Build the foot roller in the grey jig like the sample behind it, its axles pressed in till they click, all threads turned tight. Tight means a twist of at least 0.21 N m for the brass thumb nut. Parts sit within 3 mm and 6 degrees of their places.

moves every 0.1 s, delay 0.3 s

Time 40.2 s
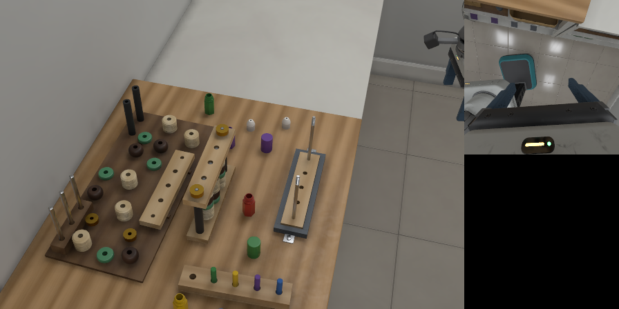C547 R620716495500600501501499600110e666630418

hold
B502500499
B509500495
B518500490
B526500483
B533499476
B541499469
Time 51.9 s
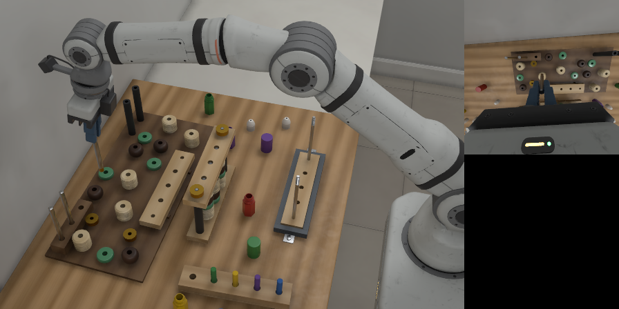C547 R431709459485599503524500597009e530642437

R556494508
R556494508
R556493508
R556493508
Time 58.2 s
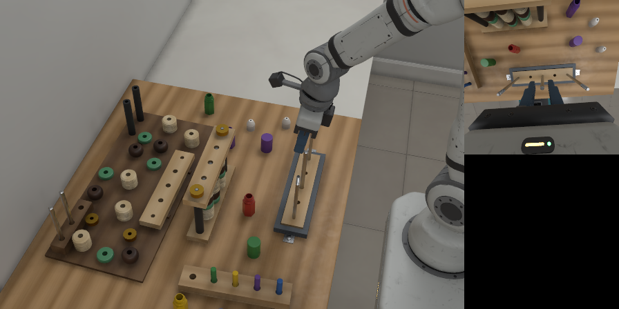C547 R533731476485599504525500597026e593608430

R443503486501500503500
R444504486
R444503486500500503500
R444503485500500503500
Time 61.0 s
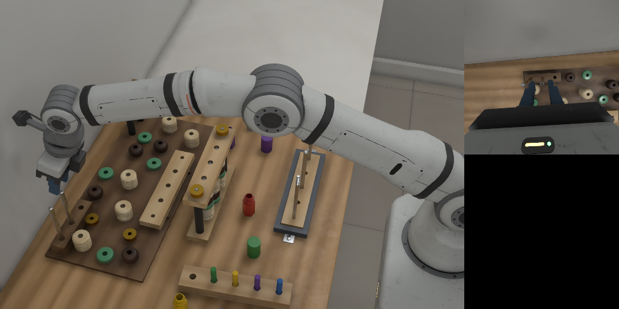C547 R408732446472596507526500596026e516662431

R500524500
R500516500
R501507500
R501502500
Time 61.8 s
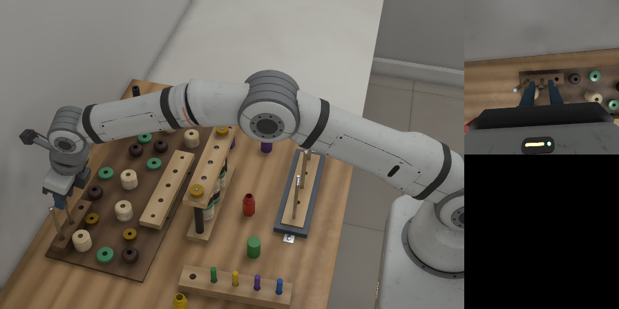C547 R408744446472596508526500597026e515665431

hold
hold
hold
hold
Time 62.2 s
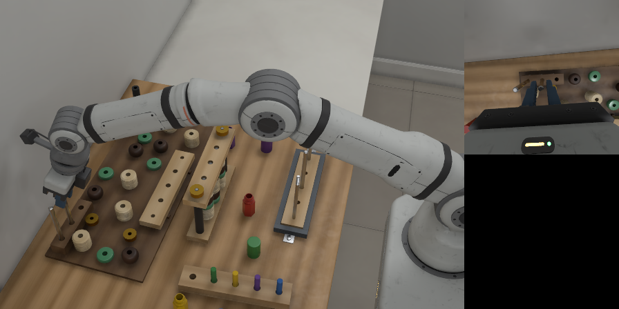C547 R408744446471595508526500597015e515664431

hold
R500494500
R500486500
R501472500500499500500
R502461500500498500500
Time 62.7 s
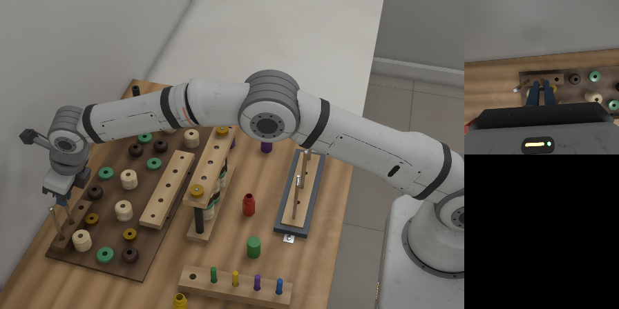C547 R408744446472596508526500597009e515665431

R506452501500497500500
R513448501500495500500
R524450503500493500500
R533456504500491500500
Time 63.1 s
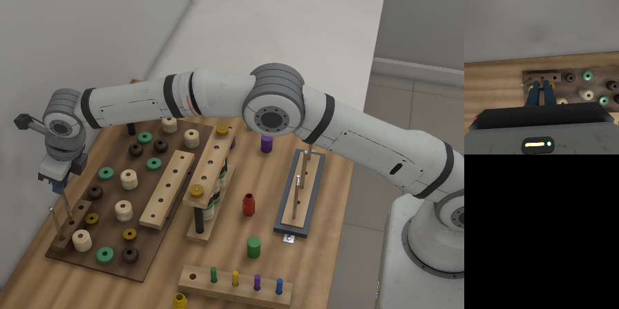C547 R409731446471595508524500597009e517661431

R543466506500490500500
R549475507500490500500
R554484508499490500500
R555490508499490499500
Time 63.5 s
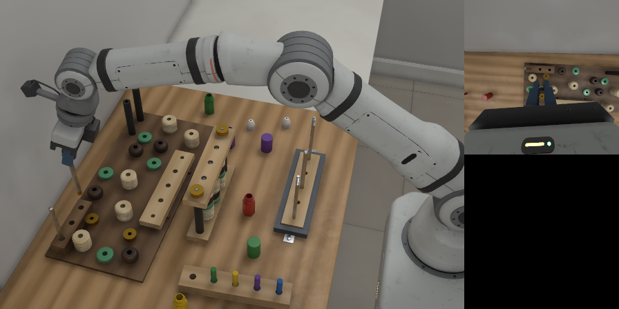C547 R419712447470595505514499599009e526646431

R556493508500491499500
R556494508501491499500
R556494508500491500500
R555494509500491500500
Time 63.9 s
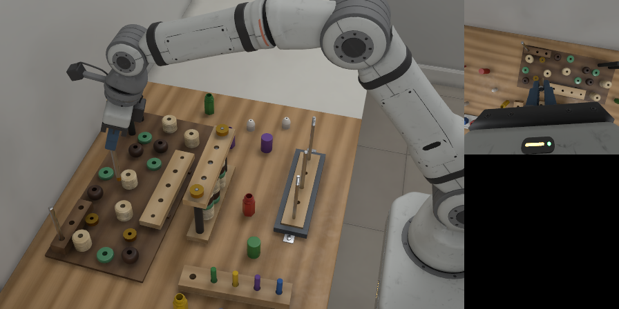C547 R442706451470595499499500600009e545628432

R555494508500491499500
R556494507500491499500
R556494508500491499500
R556493508500491499500
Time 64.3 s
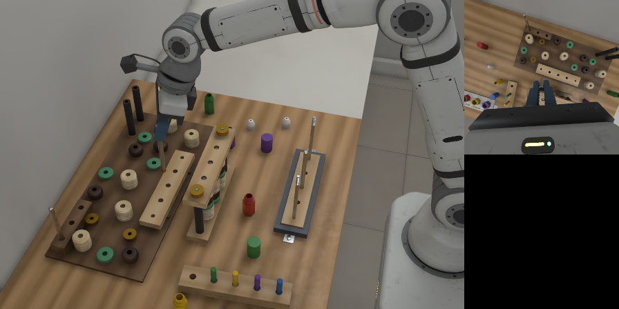C547 R465703454470595496486500599009e564616432

R555493508500491499500
R555494508500490500500
R555494508500490500500
R555494508500491499500
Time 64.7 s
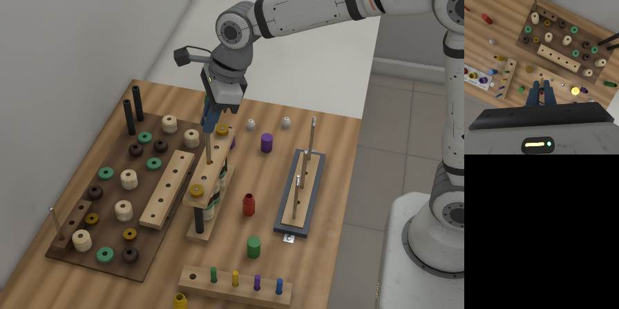C547 R488701457471595492473500596009e583610429

R555495508500491499500
R553498508500491499500
R546508507500492500500
R536520506500494499500
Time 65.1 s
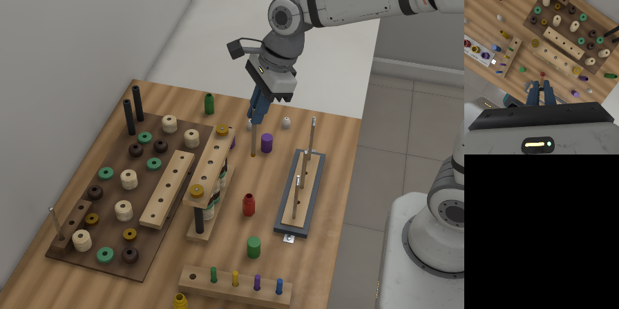C547 R512699461472595488460500592009e600607424

R522535504500496499500
R511546503
R505553501
R503554501
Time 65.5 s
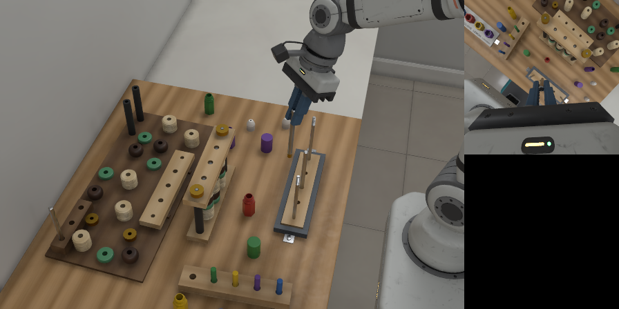C547 R529704464474595485451500587009e609607418

R502550500
R502543500
R502531500
R501519501
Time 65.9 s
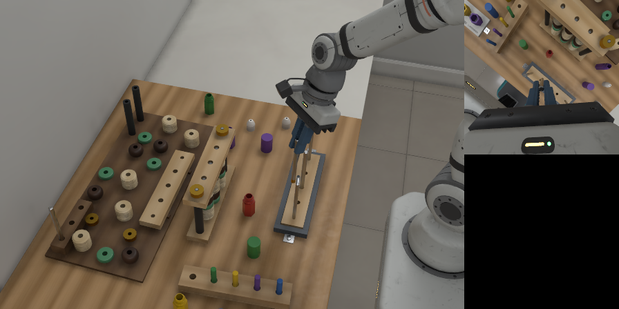C547 R531726464474595485450500586009e600607425

R500508500
R500502500
hold
hold
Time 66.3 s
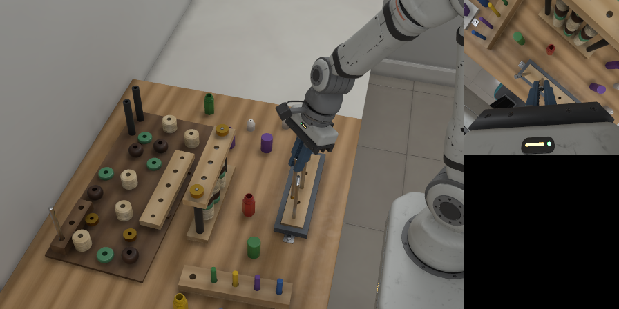C547 R532738464474596485450500586009e590609434

R500499500
hold
R502500499
R506502498
R508505498
R507508498
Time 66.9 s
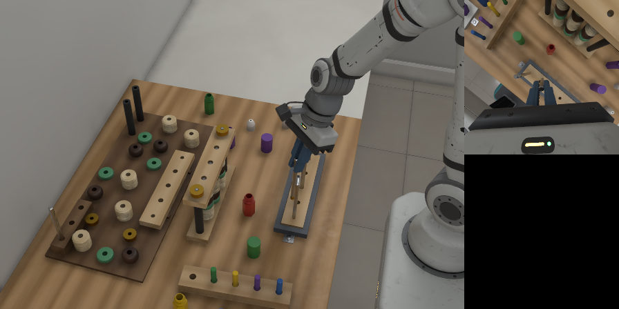C547 R532738464474596485450500586009e590609434

R504511499
R502512499
R500513500
R500511500
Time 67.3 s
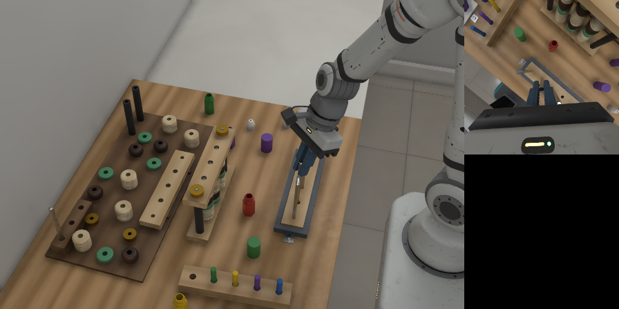C547 R535741463474595485450500586009e590609434

R500509500
hold
R499508500
R499505500
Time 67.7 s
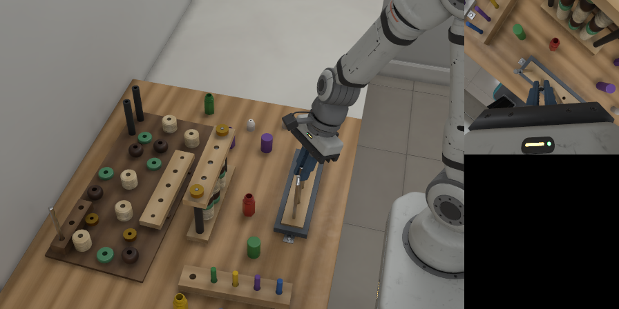C547 R535744463473595485450499586009e587610437

R499502500
R499498500
R499497500
R500497500
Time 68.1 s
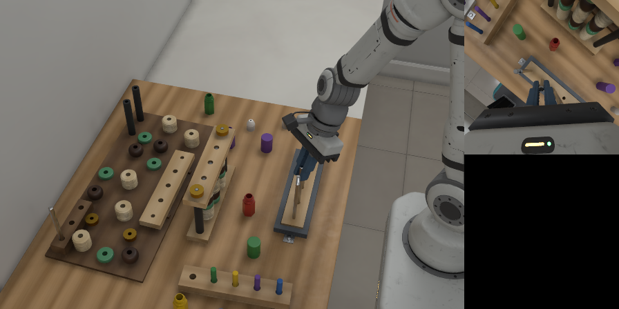C547 R535744463474595485450500586009e587610437

hold
hold
hold
R500500500
R500502500501501500517
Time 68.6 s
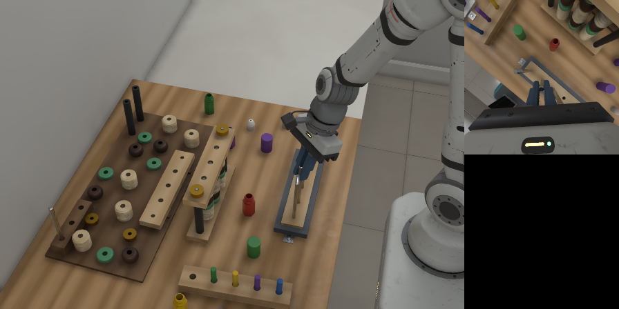C547 R535743463474595485450500586009e588610437

hold
hold
hold
hold
hold
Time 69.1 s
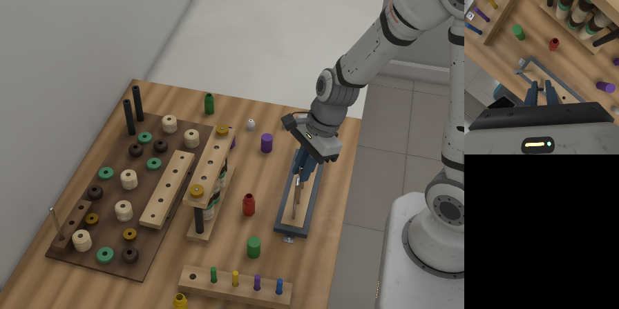C547 R535744463474595486451500587020e588610437

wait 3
R500494500
R499486501
R495474502
R488464503
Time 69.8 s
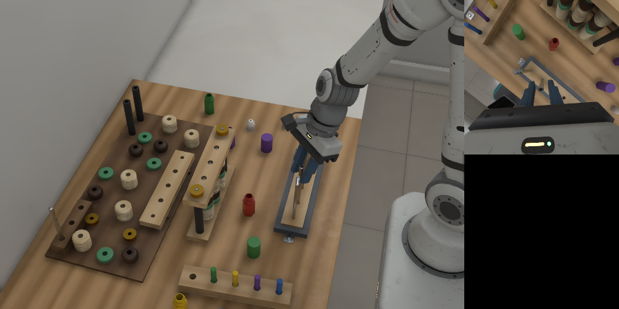C547 R535744463474596486450500587026e588610437

R474463504
R461470504500501500500
R450483498499505500500
R445494492499509500500
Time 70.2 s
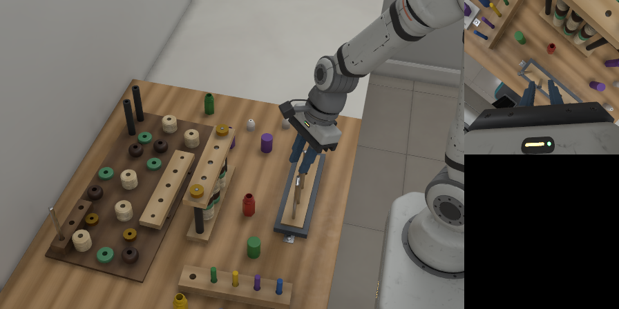C547 R532734464474596486451500587026e594608431

R444500487500511500500
R444503486500511500500
R444504486500512501500
R444504486500511501500
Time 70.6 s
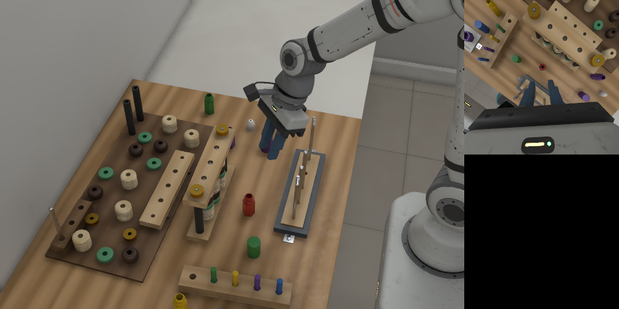C547 R513726463474596487456500590026e588609431

R444503486500511501500
R444504486500511501500
R444504486500511501500
R444503486500511500500
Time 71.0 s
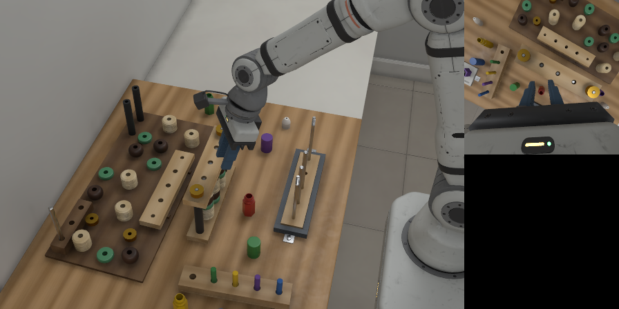C547 R490727457472596492472500596026e574613433

R444503486500511500500
R444504486500511501500
R444504486500511501500
R444503486500511501500
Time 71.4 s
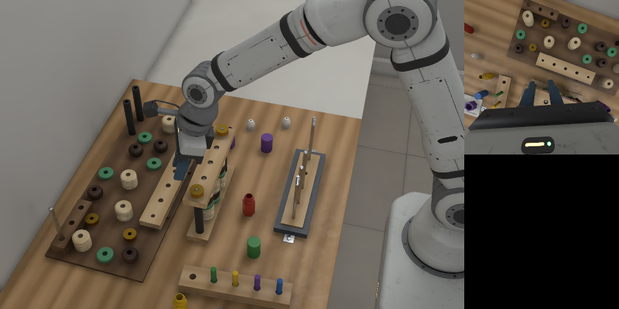C547 R467728451471596497487500599026e558619433

R444503486500511501500
R444503486500511501500
R445503486500511500500
R445503486500511500500
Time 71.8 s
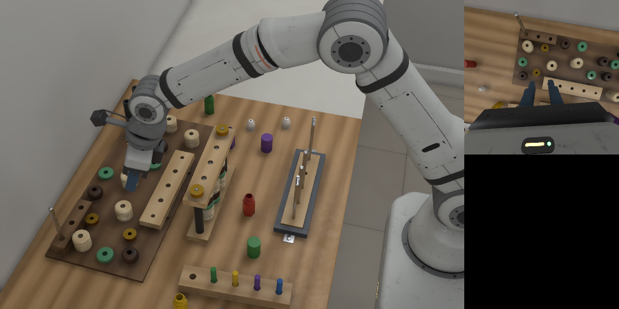C547 R443730445471596501503499600026e542630431

R449503487500510501500
R455502489500508501500
R468500492
R480500495
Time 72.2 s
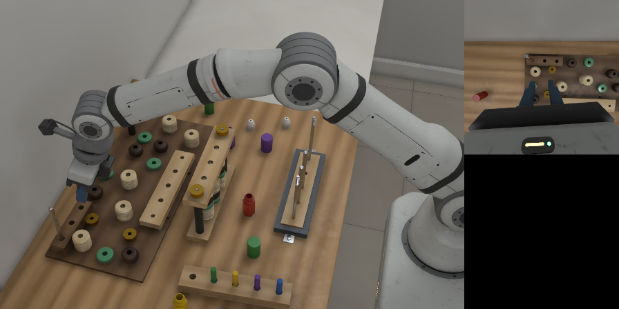C547 R420731439472596506519499598026e525647427

R491498498
R497499499
R499499500
hold
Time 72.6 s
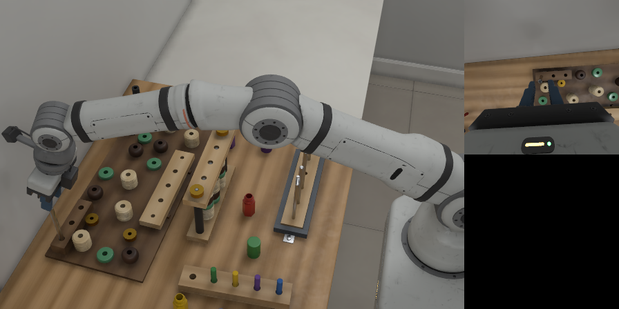C547 R406732435472596508527499596026e515664425

hold
R501504500
R501511499
R501520499
R500526499
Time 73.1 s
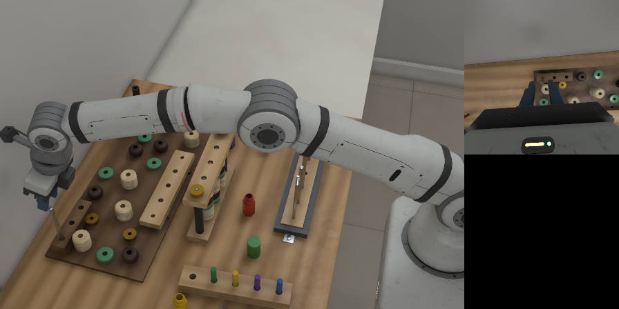C547 R405732435472596508526499596026e514665425

R500524500
R501517500
R501507500
hold
